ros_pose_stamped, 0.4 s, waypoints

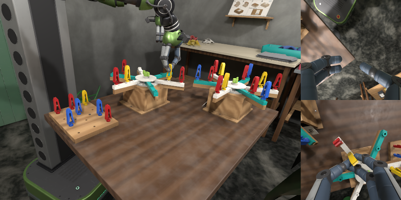R 510 108 158, 4 -16 -99, -39 -91 13, 0, tips 0 -4 142, 12 15 147, -12 -5 141. L 303 441 206, 0 0 -100, -47 88 0, 37, tips 0 28 130, 12 -27 131, -12 -26 131. Base. Camera 770 -590 354, -40 82 -42, 89 46 5
right_pose: {position: {x: 0.5099, y: 0.1076, z: 0.1581}, orientation: {x: 0.977, y: -0.197, z: 0.037, w: 0.074}}
right_gripper: {position: 0.0000}
right_thumb: {thumb_x: 0.0000, thumb_y: -0.0041, thumb_z: 0.1418}
right_index: {index_x: 0.0115, index_y: 0.0151, index_z: 0.1466}
right_middle: {middle_x: -0.0115, middle_y: -0.0050, middle_z: 0.1413}
left_pose: {position: {x: 0.3026, y: 0.4408, z: 0.2060}, orientation: {x: 0.241, y: -0.971, z: 0.000, w: 0.000}}
left_gripper: {position: 0.0374}
left_thumb: {thumb_x: 0.0000, thumb_y: 0.0279, thumb_z: 0.1296}
left_index: {index_x: 0.0115, index_y: -0.0269, index_z: 0.1309}
left_middle: {middle_x: -0.0115, middle_y: -0.0265, middle_z: 0.1309}
base: {forward: 0.0000, left: 0.0000, turn_left: 0.000}

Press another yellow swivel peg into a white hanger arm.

right_pose: {position: {x: 0.5062, y: 0.1059, z: 0.1429}, orientation: {x: 0.977, y: -0.197, z: 0.033, w: 0.074}}
right_thumb: {thumb_x: 0.0000, thumb_y: 0.0263, thumb_z: 0.1185}
right_index: {index_x: 0.0115, index_y: -0.0197, index_z: 0.1276}
right_middle: {middle_x: -0.0115, middle_y: -0.0235, middle_z: 0.1280}
left_pose: {position: {x: 0.3029, y: 0.4409, z: 0.2058}, orientation: {x: 0.241, y: -0.971, z: 0.000, w: 0.001}}
left_gripper: {position: 0.0377}
left_thumb: {thumb_x: 0.0000, thumb_y: 0.0277, thumb_z: 0.1297}
left_index: {index_x: 0.0115, index_y: -0.0272, index_z: 0.1308}
left_middle: {middle_x: -0.0115, middle_y: -0.0265, middle_z: 0.1308}
base: {forward: 0.0000, left: -0.0001, turn_left: 0.000}
